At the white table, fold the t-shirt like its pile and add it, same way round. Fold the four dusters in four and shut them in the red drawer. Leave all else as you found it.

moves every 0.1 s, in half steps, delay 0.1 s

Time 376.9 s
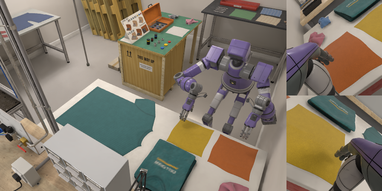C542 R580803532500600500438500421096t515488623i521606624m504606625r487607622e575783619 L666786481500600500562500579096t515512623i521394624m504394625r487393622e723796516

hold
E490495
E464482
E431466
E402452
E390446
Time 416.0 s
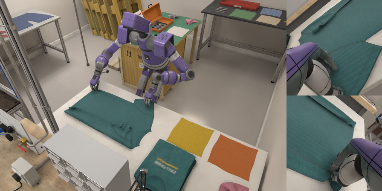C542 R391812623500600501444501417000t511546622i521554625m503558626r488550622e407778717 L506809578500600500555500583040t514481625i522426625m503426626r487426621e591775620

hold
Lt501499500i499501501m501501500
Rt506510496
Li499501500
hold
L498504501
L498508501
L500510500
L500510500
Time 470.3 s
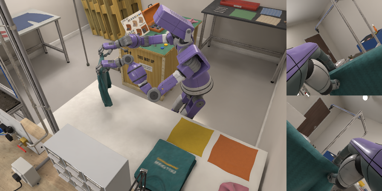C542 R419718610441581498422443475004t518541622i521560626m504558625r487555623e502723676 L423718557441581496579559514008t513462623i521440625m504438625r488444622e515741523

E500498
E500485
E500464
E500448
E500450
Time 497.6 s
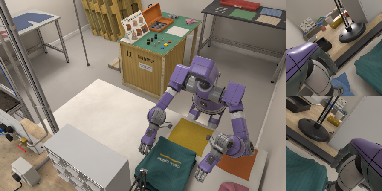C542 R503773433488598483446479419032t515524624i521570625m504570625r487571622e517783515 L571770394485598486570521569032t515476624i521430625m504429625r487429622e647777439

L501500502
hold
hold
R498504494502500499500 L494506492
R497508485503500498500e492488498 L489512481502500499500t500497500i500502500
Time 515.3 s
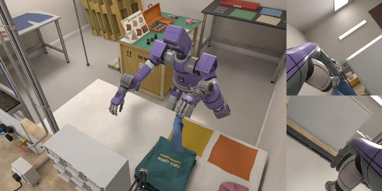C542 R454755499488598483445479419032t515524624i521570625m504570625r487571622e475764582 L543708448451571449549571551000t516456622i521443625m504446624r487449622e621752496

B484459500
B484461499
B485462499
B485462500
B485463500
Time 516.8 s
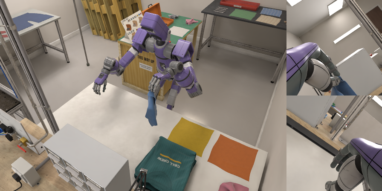C542 R419755551488598483445479419032t515524624i521570625m504570625r487571622e440764634 L508708499451571449549571551000t516456622i521443625m504446624r487449622e586752548

B493483500
B494486500
B496488500
B497491500
B497494500
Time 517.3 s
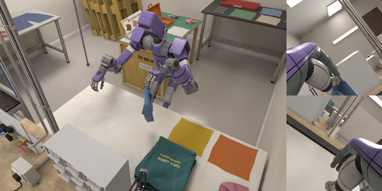C542 R414755558488598483445479419032t515524624i521570625m504570625r487571622e436764641 L503708507451571449549571551000t516456622i521443625m504446624r487449622e582752555

B498496500
hold
hold
hold
hold
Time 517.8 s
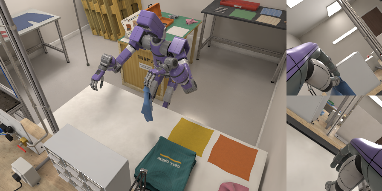C542 R413755559488598483445479419032t515524624i521570625m504570625r487571622e435764642 L502708508451571449549571551000t516456622i521443625m504446624r487449622e581752556

hold
hold
hold
hold
E511496
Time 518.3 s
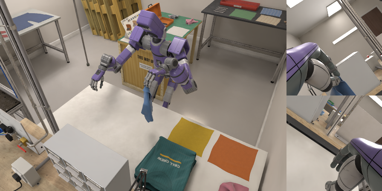C542 R413755559488598483445479419032t515524624i521570625m504570625r487571622e435764642 L503708508451571449549571551000t516456622i521443625m504446624r487449622e581752556

E532488
E553481
E557479
E541485
hold
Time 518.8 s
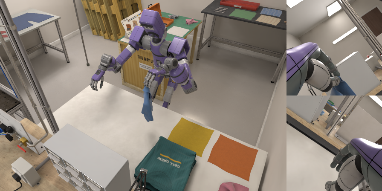C542 R413755559488598483445479419032t515524624i521570625m504570625r487571622e435764642 L503708508451571449549571551000t516456622i521443625m504446624r487449622e581752556

hold
hold
hold
hold
hold
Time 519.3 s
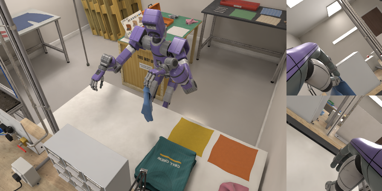C542 R413755559488598483445479419032t515524624i521570625m504570625r487571622e435764642 L503708508451571449549571551000t516456622i521443625m504446624r487449622e581752556

hold
hold
R501502502 L489500493
R501506502500502500500 L475500484
R499510504502504499500 L461502474
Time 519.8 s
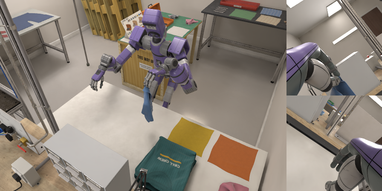C542 R413755559488598483445479419032t515524624i521570625m504570625r487571622e435764642 L502708507451571449549571551000t516456622i521443625m504446624r487449622e580752555

R501512504502504499500 L450506467
R502514506502504499500 L442510464
R502514506501504497500 L441514462
R501514504501504497500 L444516463
R501514502502506499500 L447518466
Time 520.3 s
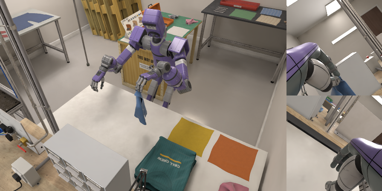C542 R414759561489598485442481421032t515524624i521570625m504570625r487571622e436766643 L487710498451571450550570551000t516456622i521443625m504446624r487449622e566750554

R501516502502506499500 L450520469
R501518502502504499500 L453522470
R501518502502506499500 L454528472
R500518500500508500500 L458536473
R500518500500508500500 L460548472
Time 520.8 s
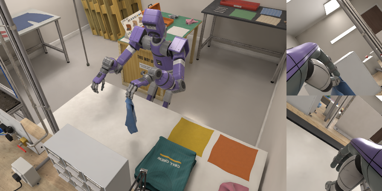C542 R414763561489598487438483424032t515524624i521570625m504570625r487571622e437768643 L475716490451571449549571551000t516456622i521443625m504446624r487449622e558750554

R500518500500508500500 L461558476
R500518500500508500500 L469560486
R502516499500508500500 L477558496500498500500
R502514499500508500500 L489554510
R500514500500506500500 L499550526502500499500
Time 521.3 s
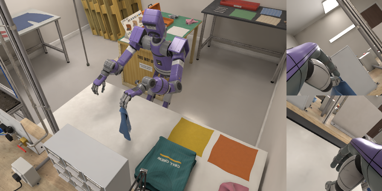C542 R414768561488598487432482429032t515524624i521570625m504570625r487571622e440771644 L465732486451571449549570551000t516456622i521443625m504446624r487449622e553757558

R500512500500506500500 L509548537503500497500
R500510500500506500500 L515548548
R500510500500506500500 L519546553501500497500
R500510500500504500500 L523546558503500497500
R500510500500504500500 L523546558
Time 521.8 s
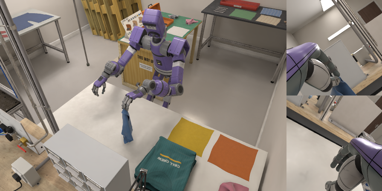C542 R414771561487598488428483433032t515524624i521570625m504570625r487571622e441772644 L468744496452572450550569552000t516456622i521443625m504446624r487449622e558766563

R500510500500506500500 L520546554503500497500
R500508500500506500500 L518546549505500496500
R500508500500504500500 L515548548505500496500e530528525
R500510500500504500500 L515548548505502496500
R502510499500504500500 L515548548505502496500
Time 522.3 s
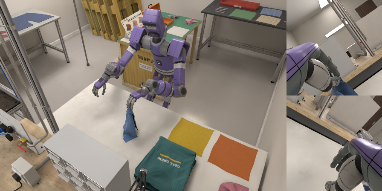C542 R414774561487598489425483436032t515524624i521570625m504570625r487571622e442773644 L474757511455575452552566555000t516456622i521443625m504446624r487449622e568778572

R502508499500504500500 L515548546505500496500
R500508500500504500500 L514546544504500494500
R500508500500504500500 L513548546504500494500
R500508500500504500500 L515548546505500496500
R500508500500506500500 L515546546505500496500
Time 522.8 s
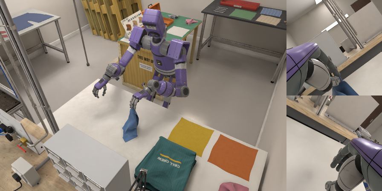C542 R414776561486598489423483439032t515524624i521570625m504570625r487571622e443774644 L478771524458579456555561557000t516456622i521443625m504446624r487449622e575786581

R500508500 L515546546505500496500
R500510500500504500500 L515548546504500494500
R500510500500504500500 L515546546504500494500
R502510499500506500500 L515546546507500495500
R504508499500506500500 L515546548507500495500
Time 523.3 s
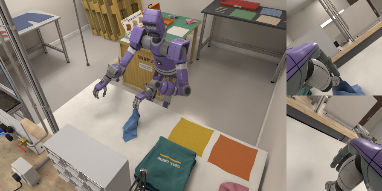C542 R414778561486598490420483442032t515524624i521570625m504570625r487571622e444775644 L482782535461582458557557559000t516456622i521443625m504446624r487449622e580790590

R507508495500504500500 L515546548505500496500
R509510495500504500500 L515546548504500494500
R511510494500504500500e501498497 L516544545504500494500
R511510494501506502500e495494498 L516546545506500493500
R508508493e495494498 L514544544507500495500
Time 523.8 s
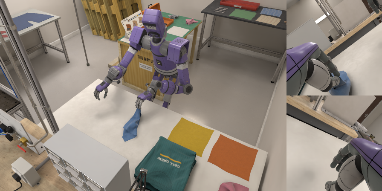C542 R416781560486598490417483446032t515524624i521570625m504570625r487571622e445775643 L487796549465586463560551562000t516456622i521443625m504446624r487449622e587794604

R510508492500504500500e497496497 L513540540505500496500
R509506495e499496496 L512530532503500497500
R505506496500502500500 L508522523
L504510511
hold
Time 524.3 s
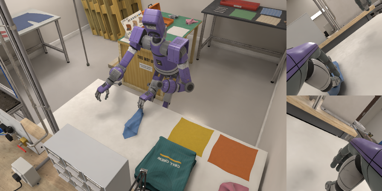C542 R418783558485598491416482449032t515524624i521570625m504570625r487571622e445775643 L490804558467588466561547564000t516456622i521443625m504446624r487449622e590795611

L500500500
hold
hold
hold
R502500499
R502498499
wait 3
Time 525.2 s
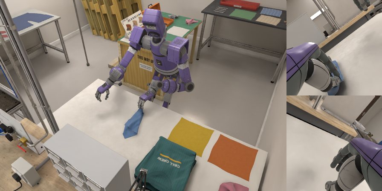C542 R418783558485598491416482449032t515524624i521570625m504570625r487571622e445775642 L490804558467588466561547564000t516456622i521443625m504446624r487449622e590795611

E498502
E485511
E466525
E454533
E460529
hold
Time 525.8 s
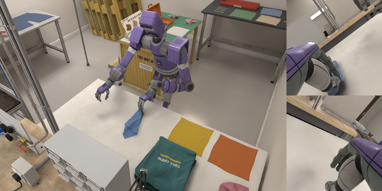C542 R418783558485598491416482449032t515524624i521570625m504570625r487571622e445775642 L490804558467588466561547564000t516456622i521443625m504446624r487449622e590795611

hold
hold
hold
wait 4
R509504492
R520508483501498497500i500501500e499494491
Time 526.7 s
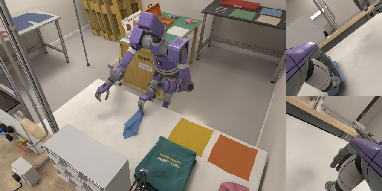C542 R418783558485598491416482449032t515524624i521570625m504570625r487571622e445775642 L490804558467588466561547564000t516456622i521443625m504446624r487449622e590795611

R533512473502494496500t500505499i500499500m500499500e499488487
R540516469503494498500t500501500r500499500e497484483
R546518463501492497500t500503500e507488477
R548520459502492496500t500499500e521494473
R551520457502492496500t500499500e530494468
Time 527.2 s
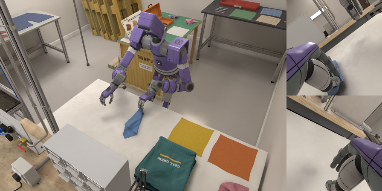C542 R430787549488599492419486443028t515526624i521569625m504569625r488570622e447771636 L490804558467588466561547564000t516456622i521443625m504446624r487449622e590795611

R554522458502492496500
R554520458502490496500
R550518458501492497500i500501500r500499500
R548520459501492497500t501504500i500499500m500499500
R544518464501492497500t500500501
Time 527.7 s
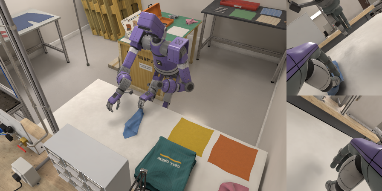C542 R444793537492599494423490437029t515526624i521569625m504569625r488569622e456770628 L490804558467588466561547564000t516456622i521443625m504446624r487449622e590795611

R535512472501494497500t500503500e516488481
R525508480501496497500t500498500e505486485
R513506490
hold
hold
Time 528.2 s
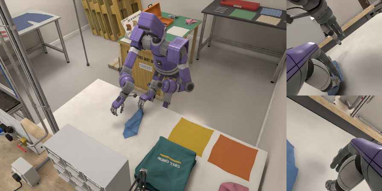C542 R450795533494600494425492435028t515525624i521568625m504568625r488569621e459767624 L490804558467588466561547564000t516456622i521443625m504446624r487449622e590795611

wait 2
L498500501
L495500503502502499500 B501500502
L490500506500504500500 B501501506
L487500510500504500500 B502501510
L485500514500504500500 B503501513
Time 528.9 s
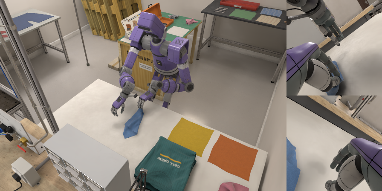C542 R452795531494600494426492433028t515525624i521568625m504568625r488569621e459767623 L490804558467588466561547563000t516456622i521443625m504446624r487449622e590796611

L480500517500506500500e492500493 B504501516
L475502521500508500500 B505501518
R500500500 L474502523500508500500 B505501520
L472500524500508500500 B505501521
L472498524500510500500 B505501523
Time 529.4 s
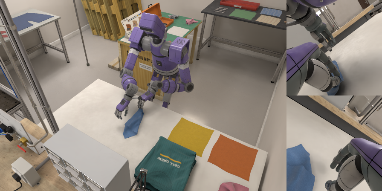C542 R459795524494600494430492429028t515525624i521568625m504568625r488569621e461767617 L490804558468588466561547564000t516456622i521443625m504446624r487449622e590796611

L473500522500510500500 B505502522
L474500524500508500500 B505502521
L475500522501508502500 B505501519
L477500518501506502500 B504501517
L481500517500506500500 B503501515
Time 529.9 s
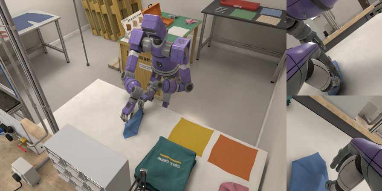C542 R471795515495600493436492423028t515525624i521568625m504568625r488569621e465767607 L490804558467588466561547564000t516456622i521443625m504446624r487449622e589797613

L486500512 B503501512
L490500508500504500500 B502500508
L493500505 B501500504
L497500503
hold
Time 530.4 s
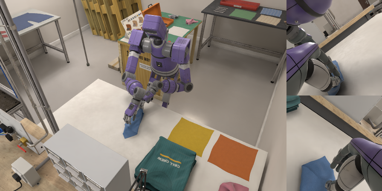C542 R474795512495600493438492422028t515525624i521568625m504568625r488569621e467767604 L491804558467588466561547563000t516456622i521443625m504446624r487449622e589798614

hold
hold
R496500501500494500500t500495500i500506500m500506500r500506500
R493500503500488500500t500494500
R488500507502482499500i500505500r500505500
R484500508502478499500
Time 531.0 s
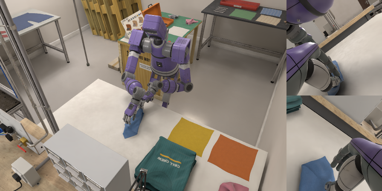C542 R474795512495600493442491419037t515521624i521572625m504573625r488573622e465768605 L491804558467588466561547563000t516456622i521443625m504446624r487449622e589798614

R484500508502474499500
R483502506504470499500
R483500506504468499500
R485498506502470499500
R489500504502470499500
